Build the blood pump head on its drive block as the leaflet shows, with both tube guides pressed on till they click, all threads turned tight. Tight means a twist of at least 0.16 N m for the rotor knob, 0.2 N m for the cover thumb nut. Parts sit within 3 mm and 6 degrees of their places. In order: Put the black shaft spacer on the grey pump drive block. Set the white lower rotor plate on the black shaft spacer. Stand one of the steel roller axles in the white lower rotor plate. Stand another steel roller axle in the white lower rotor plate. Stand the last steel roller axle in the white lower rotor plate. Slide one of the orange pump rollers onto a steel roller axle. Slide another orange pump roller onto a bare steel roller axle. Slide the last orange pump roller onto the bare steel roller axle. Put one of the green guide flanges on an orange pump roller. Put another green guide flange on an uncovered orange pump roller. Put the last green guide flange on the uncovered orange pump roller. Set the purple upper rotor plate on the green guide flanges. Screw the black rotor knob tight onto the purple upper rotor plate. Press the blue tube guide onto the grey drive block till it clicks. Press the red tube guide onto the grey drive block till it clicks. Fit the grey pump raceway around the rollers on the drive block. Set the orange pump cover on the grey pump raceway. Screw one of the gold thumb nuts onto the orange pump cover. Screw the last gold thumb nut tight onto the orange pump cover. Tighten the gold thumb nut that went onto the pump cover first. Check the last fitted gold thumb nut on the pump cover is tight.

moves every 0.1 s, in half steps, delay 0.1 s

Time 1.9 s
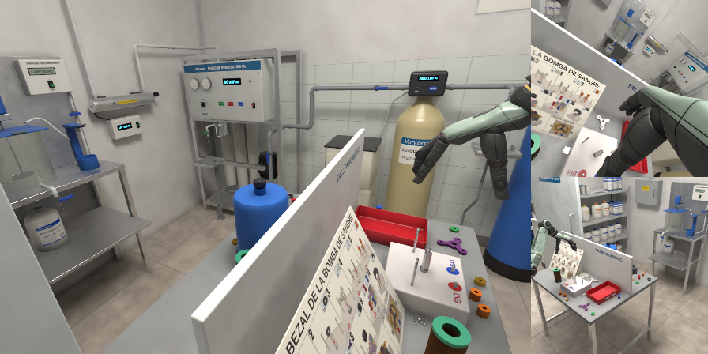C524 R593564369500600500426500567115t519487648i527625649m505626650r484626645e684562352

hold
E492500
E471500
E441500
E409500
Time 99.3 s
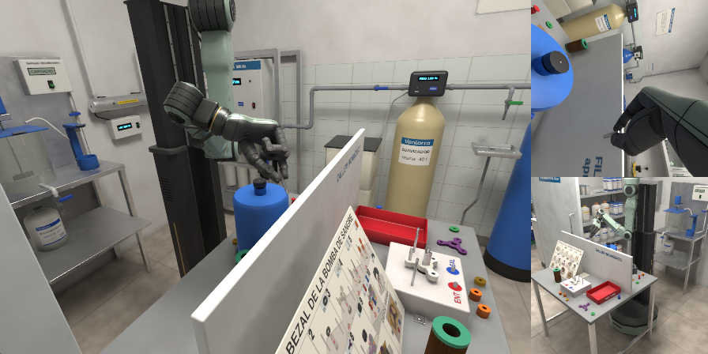C524 R506559387547574452582484555000t519544648i522566650m508554576r486552567e461567466

R583440488508492501500
R595472483511490505500
R600502478513488509500
R600526476514486512500
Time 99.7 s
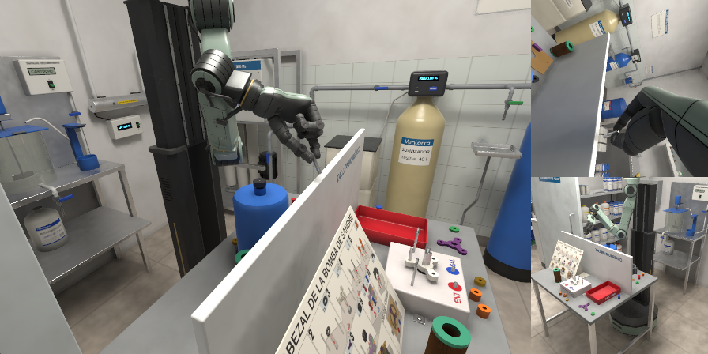C524 R524550384546580461579483558000t520544648i522566650m508554576r486552567e465565450

R596544475512484517500
R589554473513484521500
R586558474513486523500
R584558476513488523500
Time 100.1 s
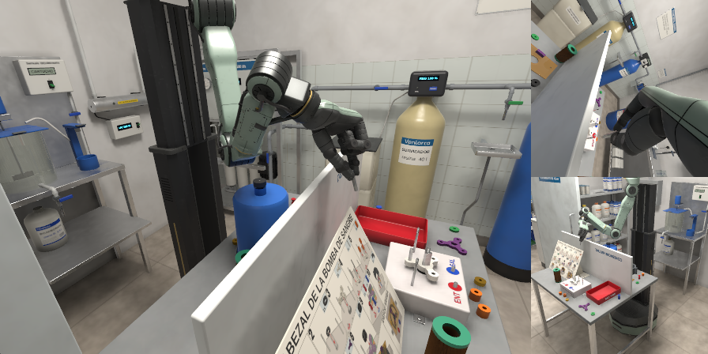C524 R545560379537589475574488566000t520544648i522566650m508554576r486552567e475560437

R584556476513488525500
R582554480513490521500
R579552485510492517500
R577554487508494515500
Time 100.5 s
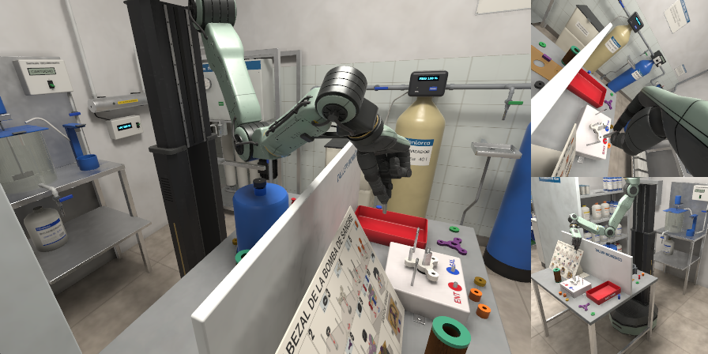C524 R563573375523597487570493571000t520544648i522566650m508554576r486552567e489552426

R579558489505496511500
R582564492503496506500
R580570497500498502500
R575576501498502502500
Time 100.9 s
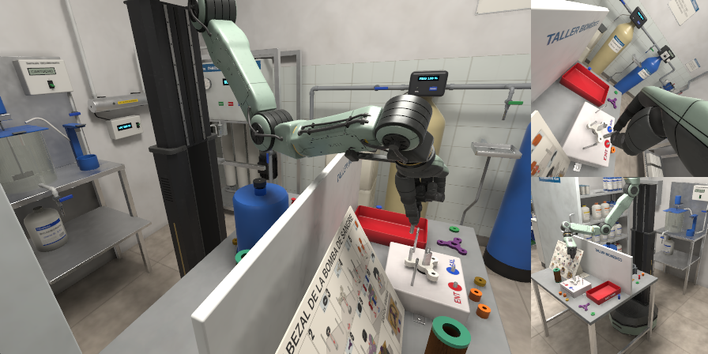C524 R580586373515599492568495573000t520544648i522566650m508554576r486552567e501544419

R567580504496502500500
R557580505494502499500
R545578507492504499500
R533572508
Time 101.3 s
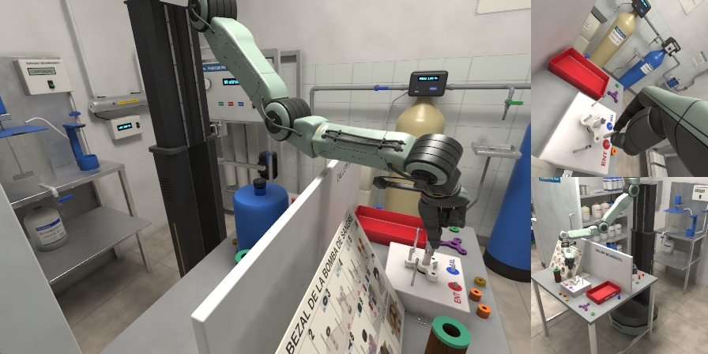C524 R594604374513599490569498572000t520544648i522566650m508554576r486552567e511536417

R517558506
R504542502496500498500
R500522500
hold
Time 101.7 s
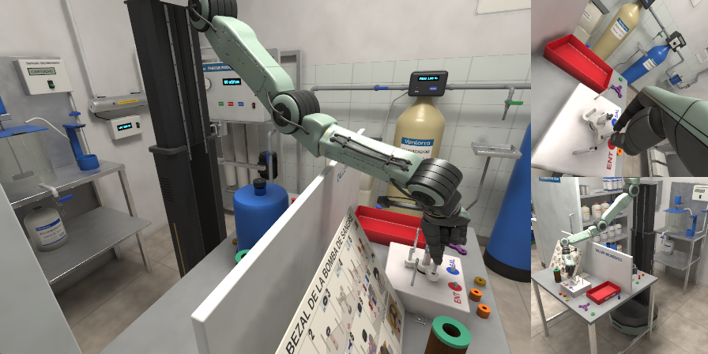C524 R598615375513598487569500572000t520544648i522566650m508554576r486552567e515532416

hold
hold
R498504500502500496500t503511496i501490496
R496508498503502492500
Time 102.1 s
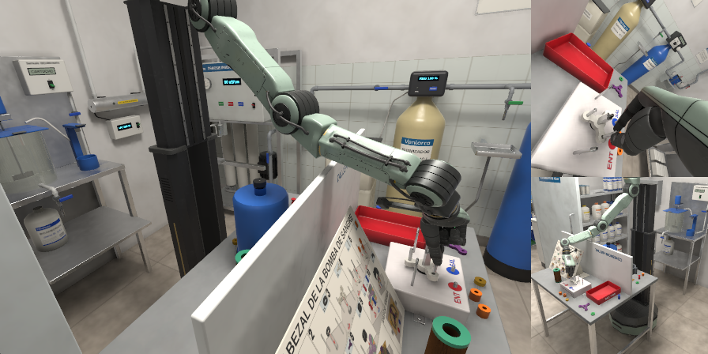C524 R598615375514598487569500572000t520544648i522566650m508554576r486552567e515532416

R496510498503502494500
R498508500
R500506500
R500508502
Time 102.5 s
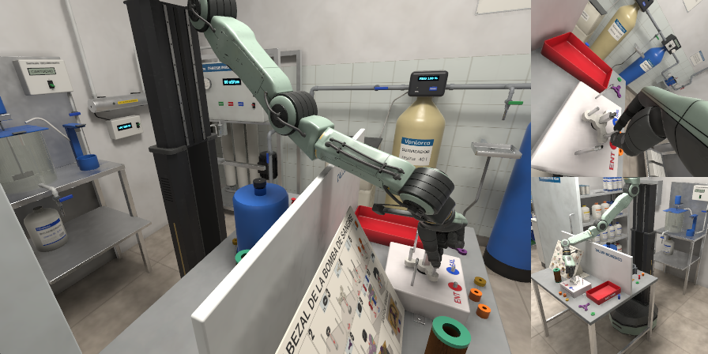C524 R597617375517598489570496571000t520545648i522566650m508554576r486552567e514532415

hold
hold
hold
R500500500
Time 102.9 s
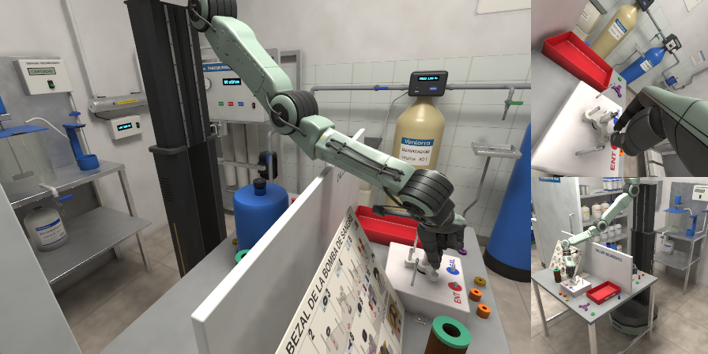C524 R597618375517598489570496571000t520545648i522566650m508554576r486552567e514532415

hold
hold
R500504500
R500508500
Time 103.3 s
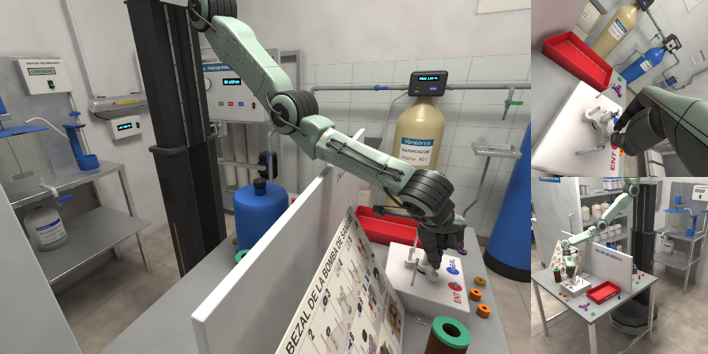C524 R597618375517598489570496571000t520545648i522566650m508554576r486552567e515532415

R500508500
R500504500
R500502500
hold
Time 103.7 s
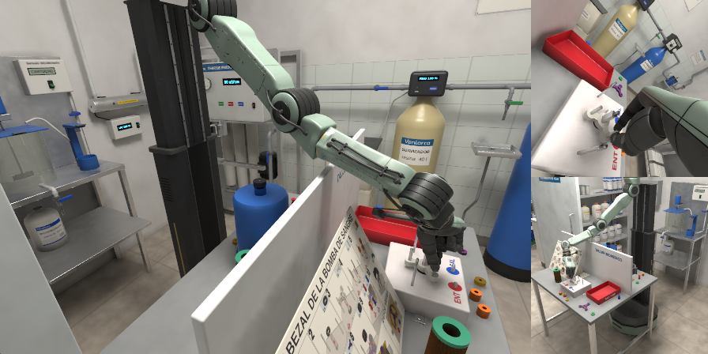C524 R597620375517598489570496571000t520545648i522566650m508554576r486552567e515531414

hold
hold
Rt502506498i501493498
Rt500501500i500499500
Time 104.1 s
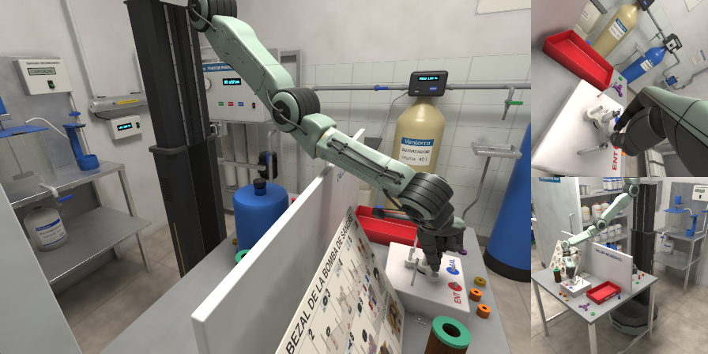C524 R597620375517598489570496571000t520544648i522566650m508554576r486552567e515530414

Rt500499500i500501500
hold
Rt500499500i500501500
Ri500501500
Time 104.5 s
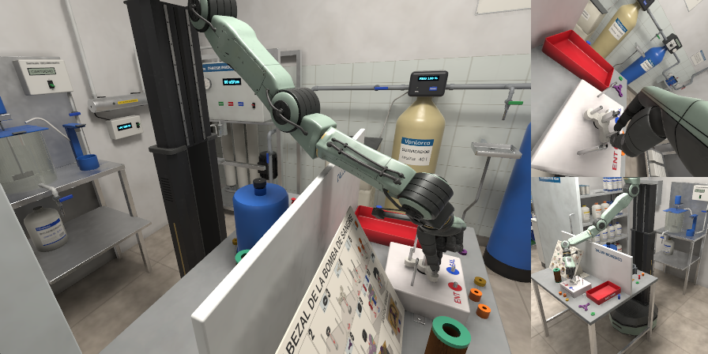C524 R597620375517598489570496571000t520543648i522568650m508554576r486552567e515530414

Rt500497500i499504500
hold
Ri499504500m500500502r500499502
R500500500m500501505r500498506
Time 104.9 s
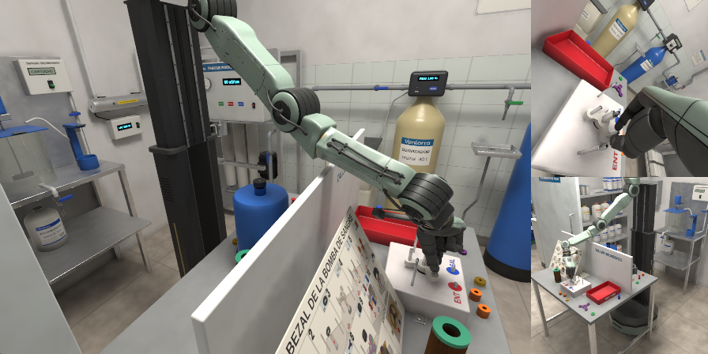C524 R597620375517598489570496571004t519540648i521571650m508554576r486552567e515530414

Rt500499500i500502500m500500506r500497508
Ri500502500m500499506r500498508
Rt500499501m500499504r500499506
Rt500499501r500500504
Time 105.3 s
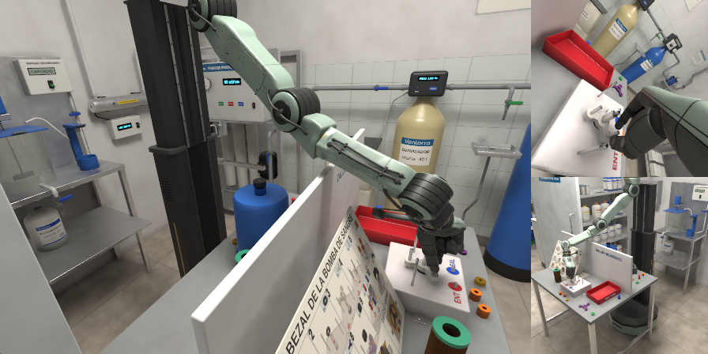C524 R597620375517598489570496571006t519539648i521574650m508553583r487548576e516530414

Rm500500503
R500498500t500498500i499501500
R500482500m499500503
R500462500500498500500i500501500m499500503
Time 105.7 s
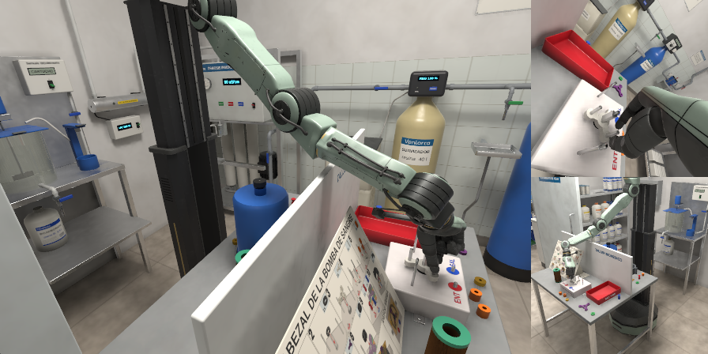C524 R597619375517598489570496571008t519537649i521575650m508553586r486548579e515530414

R492440497500496504500
R481422492501494508500
R468412488500494514500
R456410487500494518500
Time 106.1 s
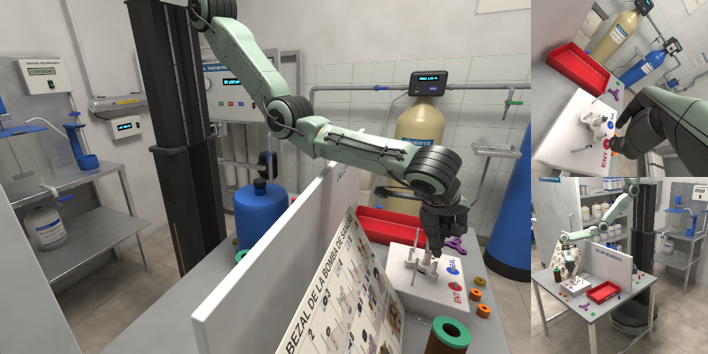C524 R594604374514598489568499574009t519537649i521576650m508553589r486549579e512535417

R446412484498498516500
R438416483496500515500
R434428490495502509500
R433442494494502503500
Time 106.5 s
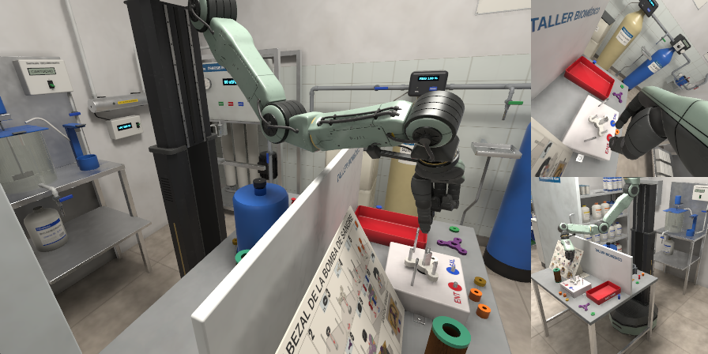C524 R582585371504599486566508574009t519537649i521576650m508553589r486549579e508538417

R431454496492502497500
R434462502489504489500
R433470510488504483500
R431470514488504481500
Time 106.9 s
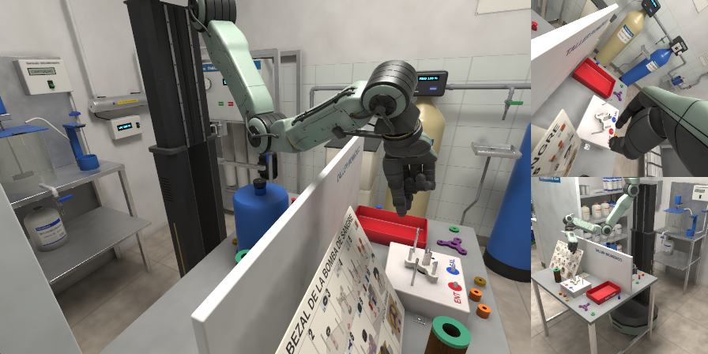C524 R567575371510597478569510572009t519536649i521576650m508553589r486549579e499546421

R428468519487504479500
R424468523485504476500
R418462526483506474500
R411456529483508474500
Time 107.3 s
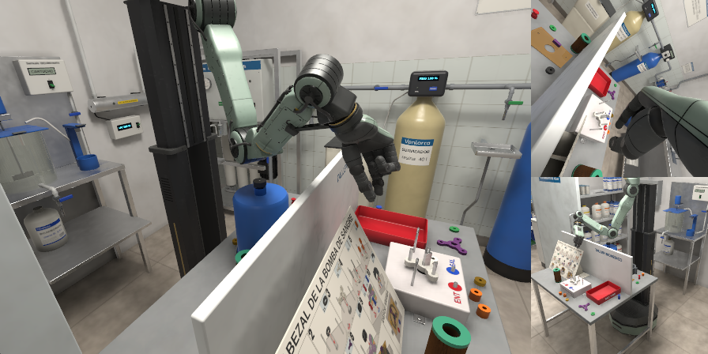C524 R551567375526591466573505569009t519536649i521576650m508553589r486549579e484556432

R405454527485510476500
R404458525487512477500
R402472524488512483500
R400488522491512489500
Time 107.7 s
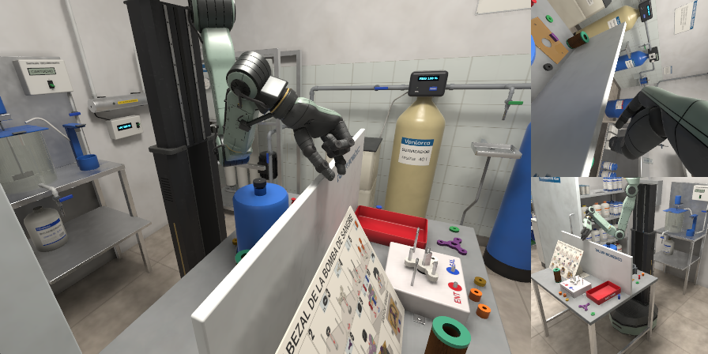C524 R530557380538580454578498562009t519537649i521576650m508553589r486549579e470563446

R401516518495512495500
R409544515498510500500
R423566509502504504500
R436584502505502507500
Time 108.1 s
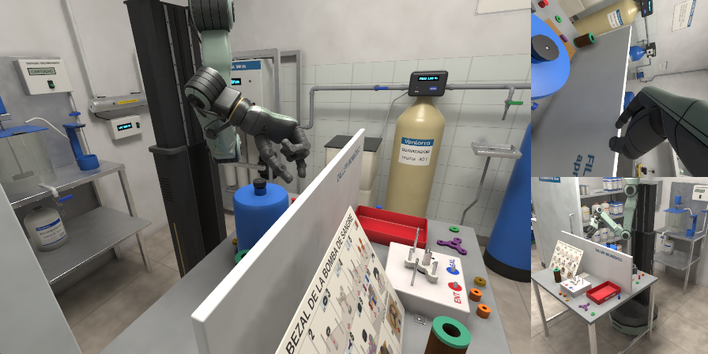C524 R510562384538577448583497556009t519536649i521576650m508553589r486549579e463566461

R449594492507500509500
R460600485511496509500
R471600475511494509500
R480598466511494509500
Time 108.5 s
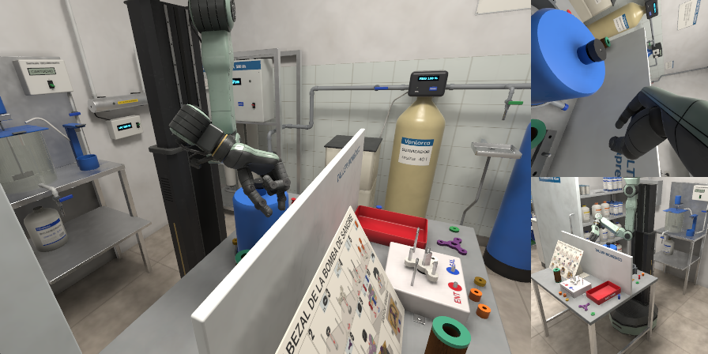C524 R499583383535582454581498558009t519536649i521576650m508553589r486549579e462567467

R487598459511492511500
R493598457512492513500
R499592458512490513500
R503588459510488513500
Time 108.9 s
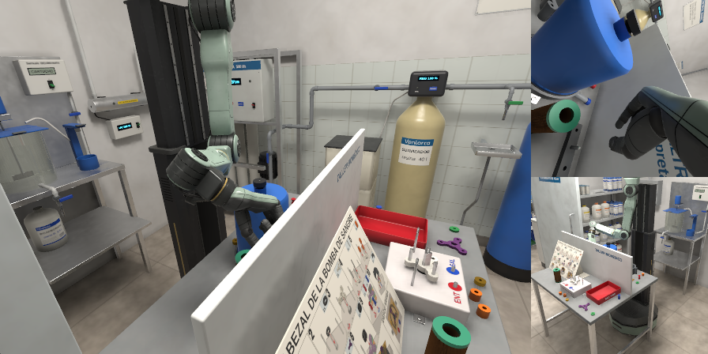C524 R496606374531588464578498563009t519536649i521576650m508553589r486549579e461566458

R505582461510488513500
R508578469509488511500
R506566479507490509500
R503550490503494506500
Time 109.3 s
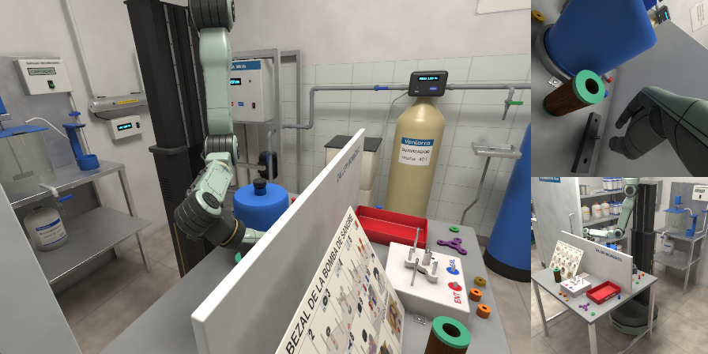C524 R498625366527593474571499571009t519536649i521576650m508553589r486549579e462563443

R502530498500498502500
R500510502
hold
hold
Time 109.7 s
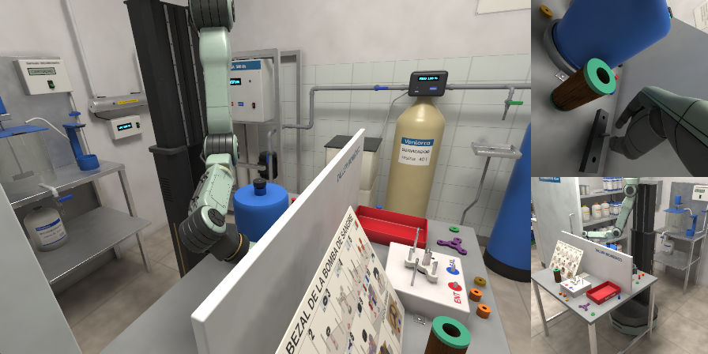C524 R498630366526593475570500572009t519536649i521576650m508553589r486549579e463562439

R500512500
R500524498
R502526498
R502524498
